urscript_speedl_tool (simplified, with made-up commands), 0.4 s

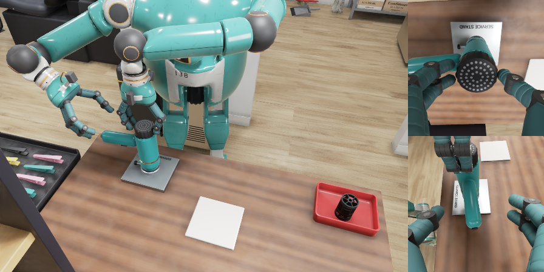R -281 569 665, 72 65 -23, -30 0 -95, 85, tips 0 -52 145, 12 50 146, -12 51 146. L -157 574 646, 0 100 0, 93 0 -36, 56, tips 0 38 146, 12 -36 147, -12 -35 146. Base. Camera 763, 1 69 73, 100 -1 0

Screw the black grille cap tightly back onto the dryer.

right: speedl(in_tool([0.000, 0.000, 0.000, 0.00, 0.00, 0.00]), a=5)
right: rq_move(81)
right: set_thumb([0.000, 0.000, 0.000])
right: set_index([0.000, 0.000, 0.000])
right: set_middle([0.000, 0.000, 0.000])
left: speedl(in_tool([0.000, 0.000, 0.000, 0.00, 0.00, 0.32]), a=5)
left: rq_move(162)
left: set_thumb([0.000, 0.002, -0.002])
left: set_index([0.000, 0.012, 0.000])
left: set_middle([0.000, 0.009, 0.000])
set_base([0.000, 0.000, 0.000])
